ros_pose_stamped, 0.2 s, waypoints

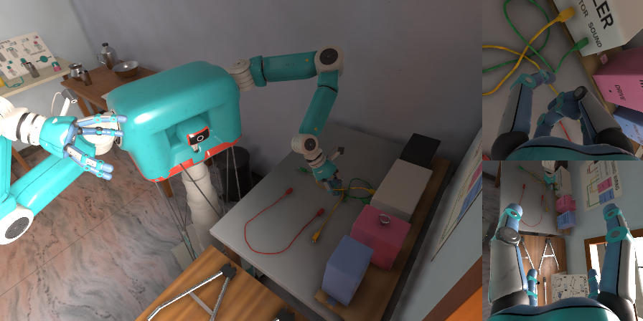R 339 -260 501, 38 76 -53, 92 -37 12, 126, tips 0 -73 123, 72 0 123, 0 72 123, -72 0 123. L 495 336 90, 52 31 -79, 68 40 61, 0, tips 0 -15 98, 22 0 123, 0 15 75, -21 0 123. Base. Camera 884 -272 834, -65 38 -65, 57 81 -10
right_pose: {position: {x: 0.3390, y: -0.2603, z: 0.5006}, orientation: {x: -0.708, y: -0.513, z: -0.429, w: 0.226}}
right_gripper: {position: 0.1261}
right_thumb: {thumb_x: 0.0000, thumb_y: -0.0726, thumb_z: 0.1232}
right_index: {index_x: 0.0724, index_y: 0.0000, index_z: 0.1233}
right_middle: {middle_x: 0.0000, middle_y: 0.0724, middle_z: 0.1233}
right_ring: {ring_x: -0.0724, ring_y: 0.0000, ring_z: 0.1233}
left_pose: {position: {x: 0.4947, y: 0.3361, z: 0.0904}, orientation: {x: 0.471, y: 0.822, z: 0.279, w: 0.160}}
left_gripper: {position: 0.0000}
left_thumb: {thumb_x: 0.0000, thumb_y: -0.0154, thumb_z: 0.0975}
left_index: {index_x: 0.0218, index_y: 0.0000, index_z: 0.1231}
left_middle: {middle_x: 0.0000, middle_y: 0.0152, middle_z: 0.0751}
left_ring: {ring_x: -0.0214, ring_y: 0.0000, ring_z: 0.1228}
base: {forward: 0.0000, left: 0.0000, turn_left: 0.000}

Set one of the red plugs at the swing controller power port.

right_pose: {position: {x: 0.3383, y: -0.2605, z: 0.5007}, orientation: {x: -0.708, y: -0.513, z: -0.429, w: 0.226}}
left_pose: {position: {x: 0.4692, y: 0.3114, z: 0.0939}, orientation: {x: 0.389, y: 0.864, z: 0.293, w: 0.132}}
left_thumb: {thumb_x: 0.0000, thumb_y: -0.0235, thumb_z: 0.0852}
left_index: {index_x: 0.0229, index_y: 0.0000, index_z: 0.1231}
left_middle: {middle_x: 0.0000, middle_y: 0.0170, middle_z: 0.0789}
left_ring: {ring_x: -0.0217, ring_y: 0.0000, ring_z: 0.1238}
base: {forward: -0.0008, left: 0.0001, turn_left: 0.000}
